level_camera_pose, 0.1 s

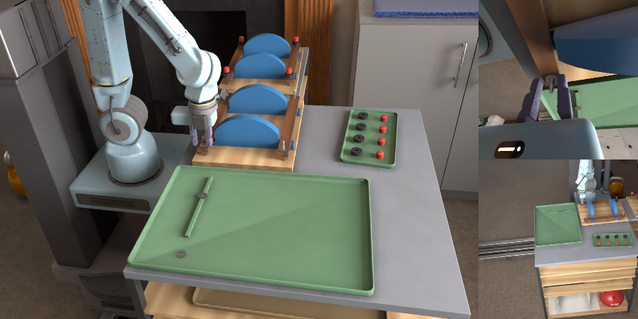R -119 597 929, -1 100 0, 98 1 -20, 26. Base. Camera 654, -4 58 82, 100 6 0
R470649482499600500598501480026 B500500500

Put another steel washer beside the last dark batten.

R471644482
